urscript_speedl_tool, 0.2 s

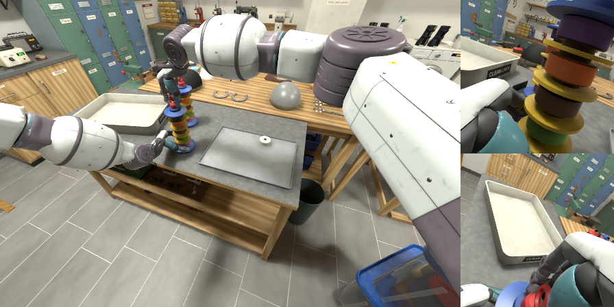R -235 349 659, 1 100 1, -67 0 74, 18, tips 16 34 153, 34 74 155, 8 69 154. L -239 566 651, 66 62 43, 44 14 -89, 87, tips 32 -5 153, 30 -110 155, 10 -114 154. Base. Head -2 45. Camera 600, 0 70 71, 100 0 0

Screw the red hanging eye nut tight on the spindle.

speedl(in_tool([0.002, 0.002, 0.004, 0.00, -0.02, 0.37]), a=5) # right
rq_move(249) # right
set_thumb([0.000, 0.000, 0.000]) # right
set_index([0.000, 0.000, 0.000]) # right
set_middle([0.000, 0.000, 0.000]) # right
speedl(in_tool([0.000, 0.000, 0.000, 0.00, 0.00, 0.00]), a=5) # left
rq_move(73) # left
set_thumb([0.000, 0.000, 0.000]) # left
set_index([0.000, 0.000, 0.000]) # left
set_middle([0.000, 0.000, 0.000]) # left
set_base([0.000, 0.000, 0.00])
set_head([0.00, 0.00])
